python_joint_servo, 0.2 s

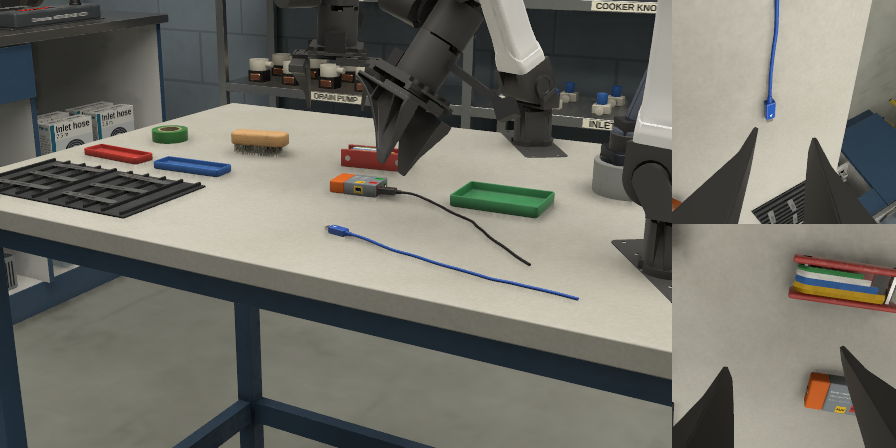R joints 31 26 76 76 92 -53, 399 -146 106, 5 -1 -100, -99 11 -5, 75. L joints 40 -3 119 41 116 -22, 346 173 96, 55 11 -83, 68 52 52, 36. Camera 469 1230 365, -5 -95 -31, -100 5 -1
right.servo_j([0.537, 0.456, 1.325, 1.327, 1.604, -0.925])
right.gripper.move(0.075)
left.servo_j([0.706, -0.052, 2.077, 0.721, 2.021, -0.380])
left.gripper.move(0.036)

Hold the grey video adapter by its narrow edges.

right.servo_j([0.615, 0.470, 1.323, 1.317, 1.608, -1.125])
left.servo_j([0.886, -0.099, 2.180, 0.595, 2.156, -0.458])
